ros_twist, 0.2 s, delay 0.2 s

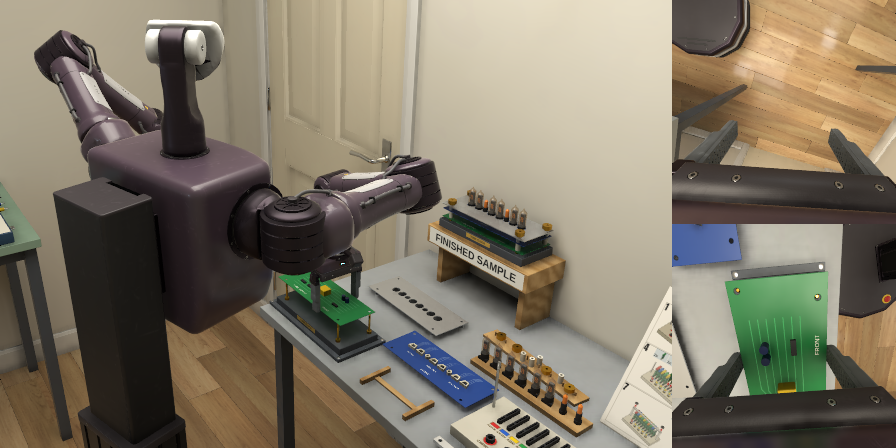R 463 16 890, 0 0 -100, -97 26 0, 99. L 344 509 966, 0 0 -100, 0 100 0, 110. Base. Camera -620 -887 1741, 70 58 -42, 64 -76 1

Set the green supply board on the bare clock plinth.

right_twist: {linear: {x: -0.001, y: -0.001, z: -0.006}, angular: {x: 0.00, y: 0.00, z: 0.00}}
right_gripper: {position: 0.088}
left_twist: {linear: {x: 0.000, y: 0.000, z: 0.000}, angular: {x: 0.00, y: 0.00, z: 0.00}}
left_gripper: {position: 0.110}
cmd_vel: {linear: {x: 0.000, y: 0.000}, angular: {z: 0.00}}
